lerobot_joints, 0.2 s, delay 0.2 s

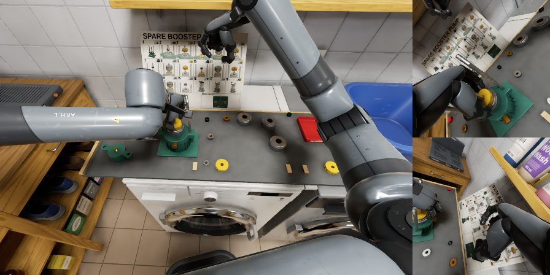R joints 52 43 -17 104 62 -95 11, 621 -155 276, -1 0 -100, 81 58 -1, 20, tips 17 21 108, 26 71 109, 6 44 74, -13 40 66. L joints 84 56 -87 126 49 -66 73, 528 1 136, 4 9 -100, -91 42 0, 47, tips 17 -13 124, 26 -76 125, 6 -76 125, -13 -42 57. Torso joints 647. Base. Head -12 52. Camera 124 -16 545, 61 -13 -78, -21 -98 0
{"right_j1.pos": 52.3, "right_j2.pos": 42.6, "right_j3.pos": -17.3, "right_j4.pos": 104.5, "right_j5.pos": 62.5, "right_j6.pos": -94.7, "right_j7.pos": 11.3, "right_grip.pos": 21, "right_thumb_x.pos": 17.2, "right_thumb_y.pos": 21.0, "right_thumb_z.pos": 107.8, "right_index_x.pos": 26.2, "right_index_y.pos": 71.2, "right_index_z.pos": 108.7, "right_middle_x.pos": 5.6, "right_middle_y.pos": 43.6, "right_middle_z.pos": 74.4, "right_ring_x.pos": -13.1, "right_ring_y.pos": 39.8, "right_ring_z.pos": 66.4, "left_j1.pos": 84.0, "left_j2.pos": 56.0, "left_j3.pos": -86.5, "left_j4.pos": 125.6, "left_j5.pos": 48.6, "left_j6.pos": -65.9, "left_j7.pos": 73.2, "left_grip.pos": 49, "left_thumb_x.pos": 16.7, "left_thumb_y.pos": -12.7, "left_thumb_z.pos": 123.7, "left_index_x.pos": 26.2, "left_index_y.pos": -76.1, "left_index_z.pos": 124.7, "left_middle_x.pos": 5.6, "left_middle_y.pos": -75.9, "left_middle_z.pos": 125.1, "left_ring_x.pos": -13.5, "left_ring_y.pos": -42.4, "left_ring_z.pos": 57.2, "t1.pos": 646.9, "forward.pos": 0.0, "left.pos": 0.0, "turn_left.pos": 0.0, "pan.pos": -12.0, "tilt.pos": 51.6}

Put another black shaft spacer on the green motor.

{"right_j1.pos": 52.3, "right_j2.pos": 42.6, "right_j3.pos": -17.2, "right_j4.pos": 104.5, "right_j5.pos": 62.5, "right_j6.pos": -94.7, "right_j7.pos": 11.3, "right_grip.pos": 21, "right_thumb_x.pos": 17.3, "right_thumb_y.pos": 21.0, "right_thumb_z.pos": 107.9, "right_index_x.pos": 26.4, "right_index_y.pos": 70.9, "right_index_z.pos": 108.7, "right_middle_x.pos": 5.6, "right_middle_y.pos": 43.7, "right_middle_z.pos": 74.1, "right_ring_x.pos": -13.3, "right_ring_y.pos": 40.0, "right_ring_z.pos": 65.8, "left_j1.pos": 84.5, "left_j2.pos": 56.3, "left_j3.pos": -85.9, "left_j4.pos": 125.8, "left_j5.pos": 49.7, "left_j6.pos": -66.3, "left_j7.pos": 72.8, "left_grip.pos": 55, "left_thumb_x.pos": 16.7, "left_thumb_y.pos": -11.7, "left_thumb_z.pos": 123.7, "left_index_x.pos": 26.6, "left_index_y.pos": -80.3, "left_index_z.pos": 124.7, "left_middle_x.pos": 5.6, "left_middle_y.pos": -81.5, "left_middle_z.pos": 125.0, "left_ring_x.pos": -13.4, "left_ring_y.pos": -40.7, "left_ring_z.pos": 66.0, "t1.pos": 647.0, "forward.pos": 0.0, "left.pos": 0.0, "turn_left.pos": 0.0, "pan.pos": -12.1, "tilt.pos": 51.5}
